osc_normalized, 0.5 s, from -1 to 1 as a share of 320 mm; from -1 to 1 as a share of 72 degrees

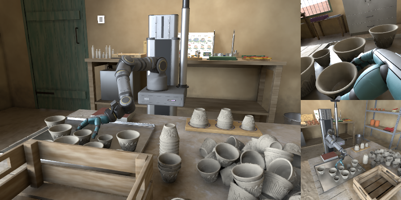R 692 -171 39, 84 -12 -53, -14 -99 0, 67, tips 13 0 105, 18 80 106, 3 79 105. Base. Camera 1384 247 379, -95 -21 -25, -22 98 0

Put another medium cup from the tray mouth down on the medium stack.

[0.020, -0.001, -0.013, 0.000, 0.000, 0.000, -0.61, 0.000, 0.003, 0.000, 0.000, -0.007, 0.000, 0.000, -0.010, 0.000, 0.000, 0.000, 0.000]
